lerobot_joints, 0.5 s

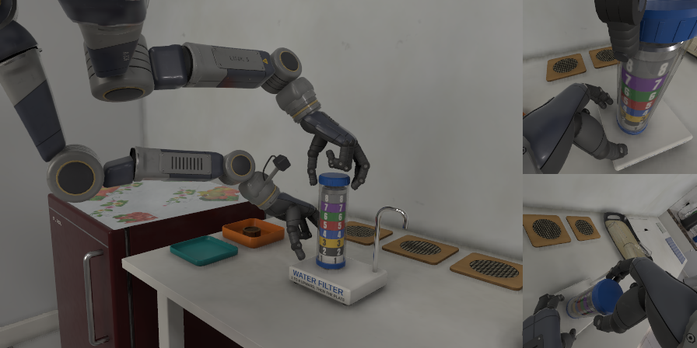R joints -57 72 81 62 -101 -68 59, 594 -88 213, -1 0 -100, 55 -84 -1, 65, tips 15 7 124, 24 86 125, 6 87 125, -10 40 66, -21 39 60. L joints -15 27 -5 57 21 -39 21, 592 -46 61, -1 -54 -84, -100 0 1, 73, tips 15 -3 124, 24 -90 126, 6 -91 125, -10 -40 66, -22 -39 60. Torso joints 655. Base. Camera -76 -592 388, 67 72 -19, 73 -68 1
{"right_j1.pos": -56.7, "right_j2.pos": 71.9, "right_j3.pos": 81.1, "right_j4.pos": 62.3, "right_j5.pos": -100.6, "right_j6.pos": -68.1, "right_j7.pos": 58.8, "right_grip.pos": 67, "right_thumb_x.pos": 14.9, "right_thumb_y.pos": 6.8, "right_thumb_z.pos": 124.2, "right_index_x.pos": 23.6, "right_index_y.pos": 86.4, "right_index_z.pos": 125.2, "right_middle_x.pos": 6.4, "right_middle_y.pos": 86.5, "right_middle_z.pos": 125.3, "right_ring_x.pos": -10.0, "right_ring_y.pos": 39.8, "right_ring_z.pos": 65.9, "right_little_x.pos": -21.0, "right_little_y.pos": 38.8, "right_little_z.pos": 59.9, "left_j1.pos": -15.4, "left_j2.pos": 27.1, "left_j3.pos": -5.2, "left_j4.pos": 57.2, "left_j5.pos": 21.3, "left_j6.pos": -39.4, "left_j7.pos": 21.2, "left_grip.pos": 76, "left_thumb_x.pos": 15.3, "left_thumb_y.pos": -2.7, "left_thumb_z.pos": 124.4, "left_index_x.pos": 23.7, "left_index_y.pos": -90.2, "left_index_z.pos": 125.8, "left_middle_x.pos": 6.2, "left_middle_y.pos": -90.9, "left_middle_z.pos": 125.4, "left_ring_x.pos": -9.9, "left_ring_y.pos": -40.1, "left_ring_z.pos": 66.2, "left_little_x.pos": -21.6, "left_little_y.pos": -39.1, "left_little_z.pos": 59.6, "t1.pos": 655.3, "forward.pos": 0.0, "left.pos": 0.0, "turn_left.pos": 0.0}

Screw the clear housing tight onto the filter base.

{"right_j1.pos": -59.3, "right_j2.pos": 67.9, "right_j3.pos": 84.1, "right_j4.pos": 82.2, "right_j5.pos": -58.3, "right_j6.pos": -56.5, "right_j7.pos": -14.9, "right_grip.pos": 67, "right_thumb_x.pos": 14.8, "right_thumb_y.pos": 7.1, "right_thumb_z.pos": 124.2, "right_index_x.pos": 23.6, "right_index_y.pos": 86.6, "right_index_z.pos": 125.2, "right_middle_x.pos": 6.3, "right_middle_y.pos": 86.9, "right_middle_z.pos": 125.3, "right_ring_x.pos": -10.0, "right_ring_y.pos": 39.9, "right_ring_z.pos": 65.9, "right_little_x.pos": -20.7, "right_little_y.pos": 38.7, "right_little_z.pos": 59.9, "left_j1.pos": -15.4, "left_j2.pos": 27.2, "left_j3.pos": -5.2, "left_j4.pos": 57.0, "left_j5.pos": 21.3, "left_j6.pos": -39.3, "left_j7.pos": 21.2, "left_grip.pos": 76, "left_thumb_x.pos": 15.4, "left_thumb_y.pos": -2.0, "left_thumb_z.pos": 124.3, "left_index_x.pos": 23.5, "left_index_y.pos": -89.8, "left_index_z.pos": 125.9, "left_middle_x.pos": 6.2, "left_middle_y.pos": -91.3, "left_middle_z.pos": 125.3, "left_ring_x.pos": -9.9, "left_ring_y.pos": -40.1, "left_ring_z.pos": 66.3, "left_little_x.pos": -21.0, "left_little_y.pos": -39.0, "left_little_z.pos": 59.0, "t1.pos": 655.5, "forward.pos": -0.2, "left.pos": 0.0, "turn_left.pos": 0.0}
